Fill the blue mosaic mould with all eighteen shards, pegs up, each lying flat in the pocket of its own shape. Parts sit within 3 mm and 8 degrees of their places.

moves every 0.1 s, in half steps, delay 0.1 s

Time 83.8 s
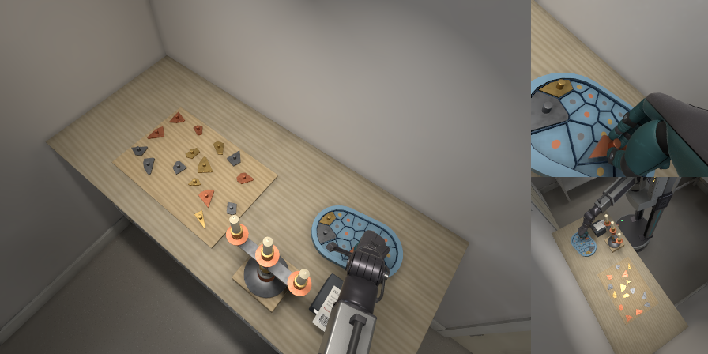C561 R570728316500600500562501579006t514536622i524558622m507557623r492530573l483531565e546674270

hold
hold
hold
R503502499500502500500
R504508499500506500500
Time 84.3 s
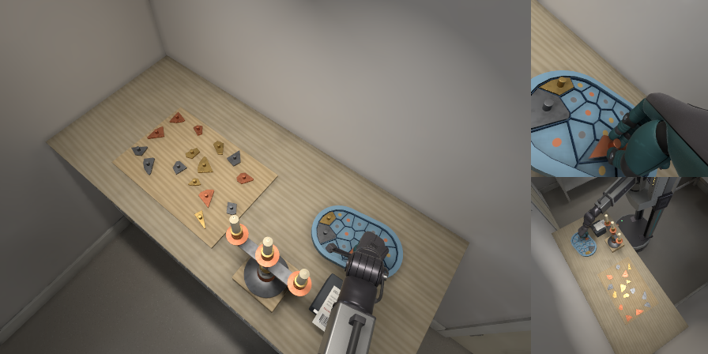C561 R570728316500600500562500579006t514536622i524558622m507557623r492530573l483531565e546675270

R504510499500508500500i500499500
R504510499500506500500t501504499
R502510501
R502510501
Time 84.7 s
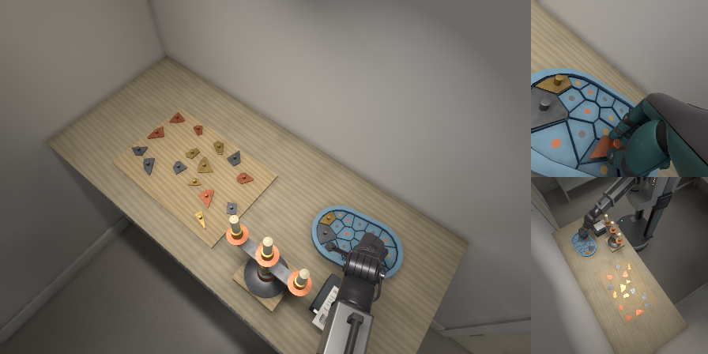C561 R571730316500600500565500576006t514536622i524558622m507557623r492530573l483531565e546676270

R503510499
R503510499
R503512499
R503512499
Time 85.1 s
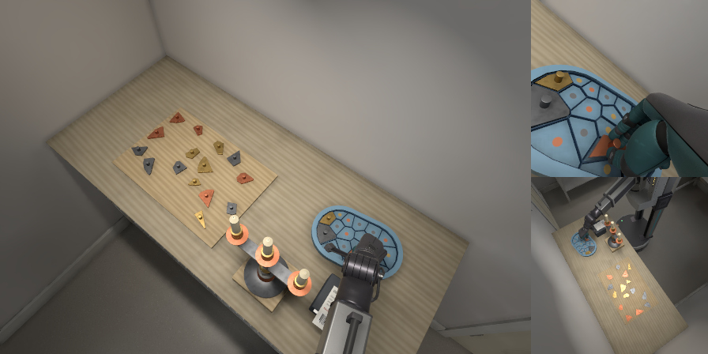C561 R571733316500600500566500575006t515536623i524558622m507557623r492530573l483531565e546678271

R503510499
R502510501
hold
hold
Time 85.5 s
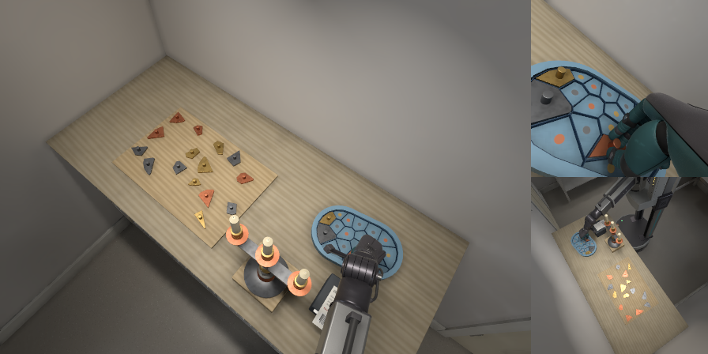C561 R571735316500600500566500575006t515536623i524558622m507557623r492530573l483531565e546680271

R503502499t500503499
Rt500501500m500499500r500500499
Rt500499500i500501500m500501500r500500499l500500499
Rr499500500l499500500
Rt500498500i500501500m500501500r499500500l500500501
Ri500502500m500501500r500500501l501500501
Rt500497500i500503501m500504500r501500500l501500500
Rt500494500i500506501m500509500r500500501l500500502
Rt500495500m500510500r500501503
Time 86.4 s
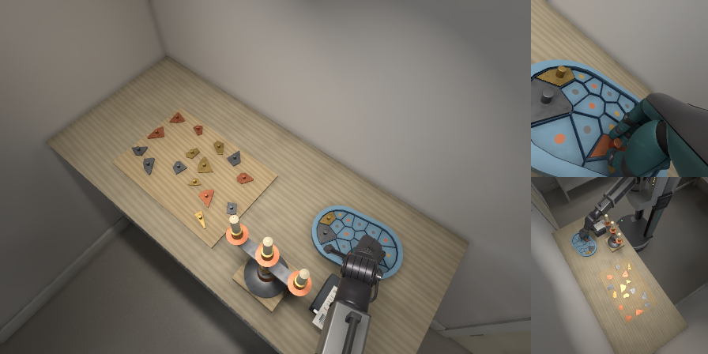C561 R571736316500600500566500575010t515534623i524560622m507558623r492530573l482531565e546681271

Rt500497499m500508499
Rm499505500r500501503l500501502
Rm500499500l500501504
R503498499m500497501
